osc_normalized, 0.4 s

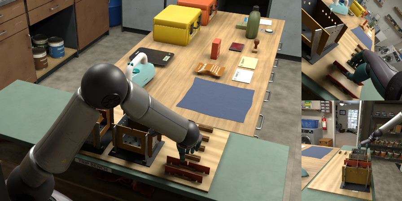R 524 -223 67, 11 2 -99, 95 29 11, 26, tips 15 26 124, 21 67 125, 4 67 125, -12 68 121, -28 70 109. Base. Camera -379 -576 886, 75 40 -53, 49 -87 2

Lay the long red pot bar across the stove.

[-0.003, 0.010, -0.137, 0.000, 0.000, 0.000, 0.65, 0.000, 0.030, 0.000, 0.001, -0.031, 0.001, 0.000, -0.026, 0.000, 0.000, -0.025, 0.000, -0.001, -0.034, 0.001, 0.000, 0.000, 0.000]
